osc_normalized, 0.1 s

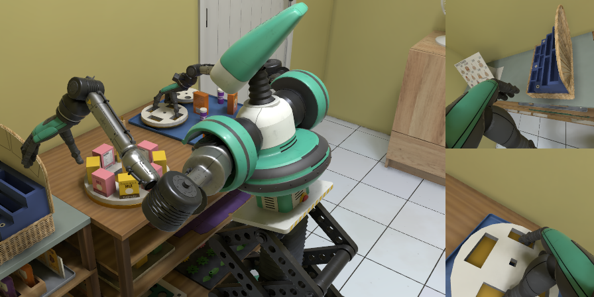R 723 -285 799, -2 27 -96, 100 9 0, 96, tips 15 -12 123, 24 103 125, 7 105 125, -10 40 66, -22 39 59. L 359 490 1088, -1 0 -100, -81 -59 1, 96, tips 15 12 123, 21 -106 124, 4 -106 125, -13 -107 122, -28 -104 102. Base. Camera -585 1079 1753, 51 -69 -52, -80 -60 2

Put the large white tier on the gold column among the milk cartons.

[0.000, 0.000, 0.000, 0.000, 0.000, 0.000, -1.00, -0.002, 0.020, 0.002, 0.000, -0.010, 0.001, -0.003, -0.010, 0.000, 0.000, 0.000, 0.000, 0.000, 0.000, 0.000, 0.000, 0.000, 0.000, 0.000, 0.000, 0.000, -1.00, 0.000, 0.000, 0.000, 0.000, 0.000, 0.000, 0.000, 0.000, 0.000, 0.000, 0.000, 0.000, 0.000, 0.000, 0.000, 0.000, 0.000, 0.000]
